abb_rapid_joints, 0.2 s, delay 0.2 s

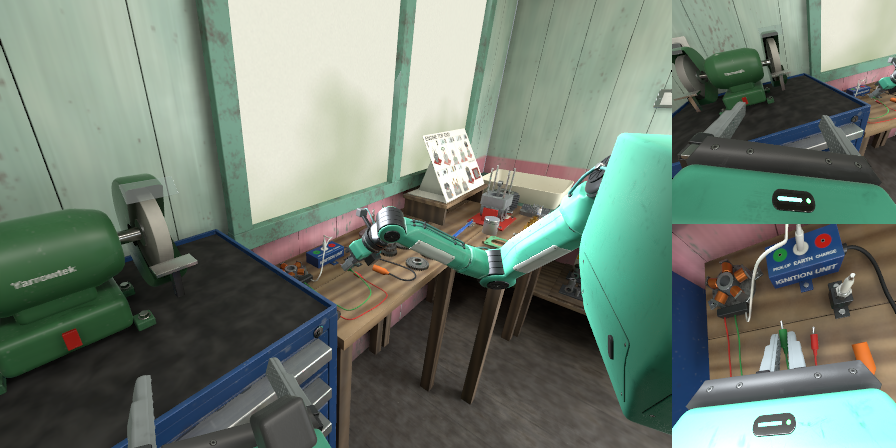R joints 25 26 -27 111 13 -91 -129, 638 -243 58, 59 -9 -80, -31 -95 -12, 12. L joints 12 7 38 134 69 -84 129, 512 347 283, 86 -51 -7, -50 -79 -34, 110. Torso joints 603. Base. Camera 320 482 539, 41 -82 -40, -89 -45 1
T_ROB_R: MoveAbsJ [25.4,26.0,-27.0,110.9,12.6,-91.1,-129.1], vmax, fine, tool0;
T_ROB_R: g_MoveTo 11.9;
T_ROB_L: MoveAbsJ [11.8,7.0,37.9,133.5,69.4,-83.7,128.6], vmax, fine, tool0;
T_ROB_L: g_MoveTo 110.0;
Set_torso [603.1];
Set_base [0.0,0.0,0.0];

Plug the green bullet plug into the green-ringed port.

T_ROB_R: MoveAbsJ [26.3,21.4,-19.9,112.8,13.4,-96.1,-118.6], vmax, fine, tool0;
T_ROB_R: g_MoveTo 0.3;
Set_base [0.0,0.1,0.0];
